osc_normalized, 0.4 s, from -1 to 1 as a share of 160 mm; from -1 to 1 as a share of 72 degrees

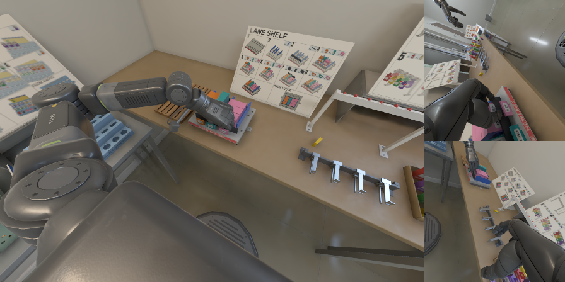R 294 -402 209, 0 1 -100, 71 70 1, 79, tips 15 0 124, 24 94 126, 6 94 125, -10 40 66, -21 39 60. L 411 180 88, 47 -1 -88, 1 100 0, 4, tips 15 -33 124, 16 -61 125, 6 -43 74, -10 -40 66, -22 -39 59. Base. Head 29 52. Camera 84 36 499, 49 30 -82, 49 -87 -3

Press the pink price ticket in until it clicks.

[-0.003, 0.001, 0.001, 0.000, 0.000, 0.000, -0.65, 0.000, 0.000, 0.000, 0.000, 0.000, 0.000, 0.000, 0.000, 0.000, 0.000, 0.000, 0.000, 0.000, 0.000, 0.000, -0.007, 0.013, -0.092, 0.000, 0.000, 0.000, 0.90, 0.000, 0.000, 0.000, 0.000, 0.000, 0.000, 0.000, 0.000, 0.000, 0.000, 0.000, 0.000, 0.000, 0.000, 0.000, 0.000, 0.000, 0.000, 0.000, 0.000]
